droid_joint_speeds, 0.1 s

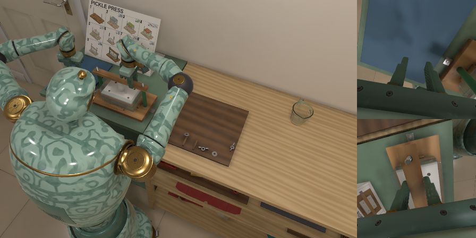R joints 117 6 -93 84 -110 110 130, 482 27 161, 0 0 -100, -100 -3 0, 29. L joints 115 67 -102 108 -120 109 18, 469 356 98, -1 1 -100, 22 -98 -1, 34. Torso joints 260. Base. Camera -258 -526 1123, 54 24 -81, 43 -90 2

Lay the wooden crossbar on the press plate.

[0.00, 0.00, 0.00, 0.00, 0.00, 0.00, 0.00, 0.62, 0.00, 0.00, 0.00, 0.00, 0.00, 0.00, 0.00, 0.69, 0.000, 0.000, 0.000, 0.00]
